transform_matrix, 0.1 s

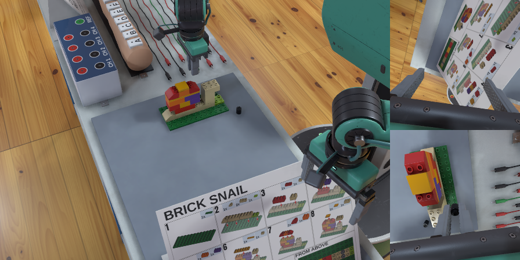R 494 -301 134, 0 0 -100, -21 -98 0, 14. L 602 297 298, 1 0 -100, 0 -100 0, 110. Base. Camera 1057 545 1020, -36 -55 -75, -81 58 -3
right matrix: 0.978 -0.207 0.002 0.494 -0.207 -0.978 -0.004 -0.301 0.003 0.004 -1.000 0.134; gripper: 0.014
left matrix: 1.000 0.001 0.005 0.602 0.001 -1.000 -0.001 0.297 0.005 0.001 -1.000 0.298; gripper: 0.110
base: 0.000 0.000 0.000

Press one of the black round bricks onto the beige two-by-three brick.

right matrix: 0.978 -0.207 -0.006 0.476 -0.207 -0.978 0.001 -0.268 -0.006 0.001 -1.000 0.130; gripper: 0.000
left matrix: 1.000 0.001 0.005 0.602 0.001 -1.000 -0.003 0.297 0.005 0.003 -1.000 0.298
